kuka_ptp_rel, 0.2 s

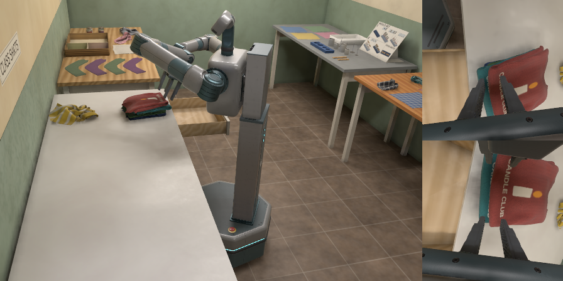R joints 84 62 -82 139 75 -74 -48, 491 -213 891, 31 28 -91, 74 53 42, 34. L joints 109 -12 -103 115 91 -90 72, 412 -108 892, 35 22 -91, 73 55 42, 34. Torso joints 611. Base. Camera -360 1911 1805, 21 -85 -49, -96 -26 4

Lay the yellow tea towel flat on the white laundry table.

R: PTP_REL {A1 4.18, A2 -2.91, A3 0.95, A4 -2.78, A5 7.77, A6 -5.82, A7 -0.39}
R: GRIP(35.7)
L: PTP_REL {A1 0.13, A2 3.79, A3 3.83, A4 0.25, A5 2.87, A6 1.15, A7 -3.67}
L: GRIP(36.4)
